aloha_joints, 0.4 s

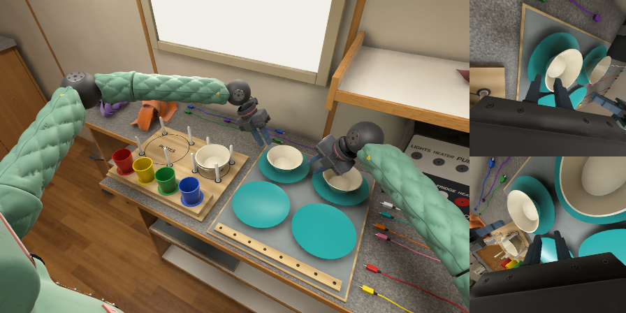R joints 90 59 -84 105 -71 68 -124, 784 -244 132, 11 53 -84, -18 -82 -54, 26. L joints 100 30 -101 90 -63 57 -127, 848 -43 107, 0 -53 -85, 0 -85 53, 26. Torso joints 509. Base. Camera 137 -334 765, 62 37 -69, 49 -87 -3
[1.751, 0.517, -1.764, 1.577, -1.101, 0.996, -2.213, 0.23, 1.576, 1.028, -1.467, 1.840, -1.241, 1.187, -2.159, 0.23, 0.509, 0.000, 0.000, 0.000]

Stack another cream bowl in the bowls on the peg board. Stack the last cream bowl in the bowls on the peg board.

[1.752, 0.517, -1.765, 1.576, -1.099, 0.995, -2.214, 0.23, 1.570, 1.117, -1.446, 1.749, -1.226, 1.237, -2.221, 0.23, 0.508, 0.000, 0.000, 0.000]
